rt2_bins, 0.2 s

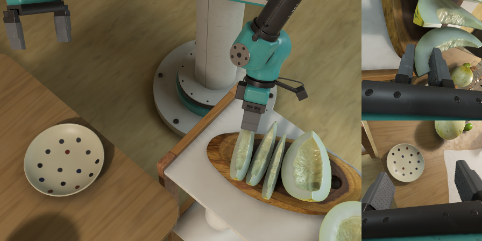R 666 -235 354, 67 26 -70, 71 -49 50, 94. L 593 195 83, 58 -1 -82, 82 -1 58, 24. Camera 1188 205 1123, -47 -14 -87, -26 97 -2

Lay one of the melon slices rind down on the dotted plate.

0 128 128 128 128 128 128 0 128 128 157 129 127 128 205
